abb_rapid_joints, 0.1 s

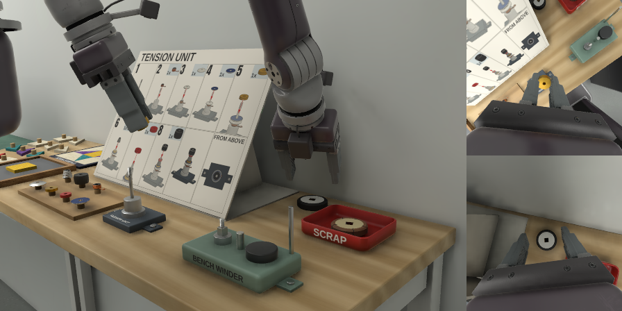R joints -4 55 30 69 112 11 52, 616 -112 60, 49 21 -85, 39 -92 0, 66. L joints -27 -4 59 106 6 -5 152, 373 29 174, 36 -18 -92, -73 -67 -16, 24. Torso joints 831. Base. Camera -20 -567 280, 68 69 -24, 70 -71 -4
T_ROB_R: MoveAbsJ [-4.0,55.0,29.5,68.5,111.8,10.7,52.0], vmax, fine, tool0;
T_ROB_R: g_MoveTo 66.1;
T_ROB_L: MoveAbsJ [-27.3,-3.6,58.9,105.7,5.7,-4.5,152.2], vmax, fine, tool0;
T_ROB_L: g_MoveTo 24.2;
Set_torso [830.6];
Set_base [0.0,0.0,0.0];

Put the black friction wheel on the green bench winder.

T_ROB_R: MoveAbsJ [-3.9,55.5,30.8,67.0,112.7,10.8,51.0], vmax, fine, tool0;
T_ROB_L: g_MoveTo 0.0;
Set_base [0.0,0.1,0.0];
